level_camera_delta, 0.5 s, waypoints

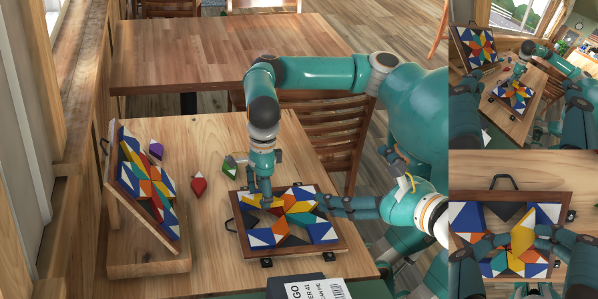R 91 752 937, 1 100 0, -21 0 98, 33, tips 0 -27 130, 12 23 131, -12 23 131. L 226 503 687, -49 21 84, 77 -35 54, 126, tips 0 75 145, 12 -74 147, -12 -74 147. Base. Camera 801, 0 55 84, 100 -1 0

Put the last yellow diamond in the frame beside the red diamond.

R495502483499508501485t500506498i500495498m500495498 L500500500 B500500500
